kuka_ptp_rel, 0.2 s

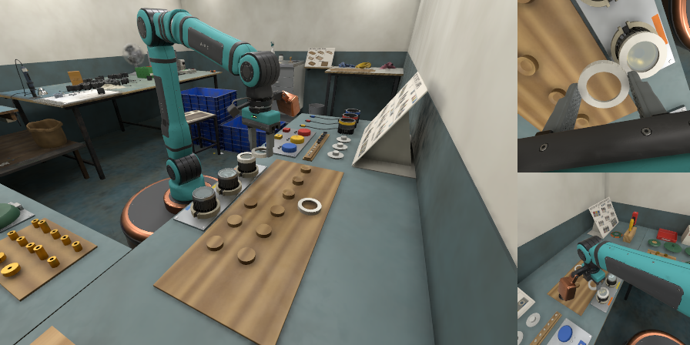R joints 37 -4 111 1 73 -90, 495 -326 95, 1 1 -100, -79 61 0, 59. Camera 586 -986 391, -13 86 -49, 99 14 -2

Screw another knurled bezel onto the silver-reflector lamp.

PTP_REL {A1 3.67, A2 -0.36, A3 -0.04, A4 0.05, A5 0.48, A6 -23.83}
GRIP(50.8)
